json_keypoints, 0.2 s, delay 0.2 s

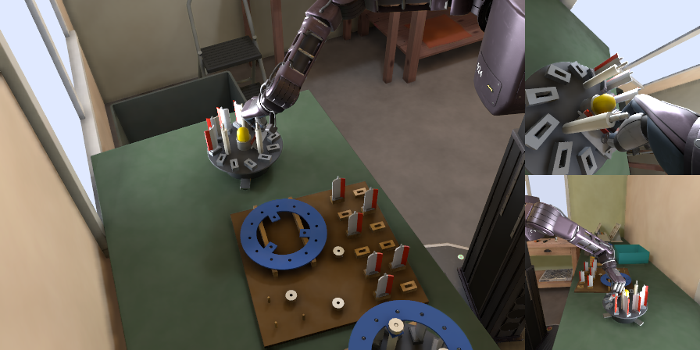R 600 -183 970, -13 -26 -96, 89 -46 0, 0, tips 13 31 105, 14 42 105, 5 38 53, -8 35 48, -18 35 43. Base. Camera 558 813 1853, 3 -68 -73, -100 5 -9
{"arm": {"points": [615.6, -152.4, 1085.3, 590.7, -178.9, 970.5, 608.5, -188.0, 970.5], "thumb": [13.1, 31.3, 104.9], "index": [14.2, 41.7, 105.0], "middle": [5.2, 37.7, 52.9], "ring": [-8.1, 34.9, 47.8], "little": [-18.2, 34.6, 43.2]}, "base": [0.0, 0.0, 0.000]}

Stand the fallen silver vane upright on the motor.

{"arm": {"points": [617.3, -153.2, 1116.8, 591.1, -178.3, 1001.9, 608.7, -188.3, 1001.9], "thumb": [14.5, 43.7, 100.4], "index": [15.2, 35.9, 102.0], "middle": [5.2, 37.8, 52.7], "ring": [-9.1, 36.0, 46.8], "little": [-17.9, 34.7, 43.1]}, "base": [0.0, 0.0, -0.001]}
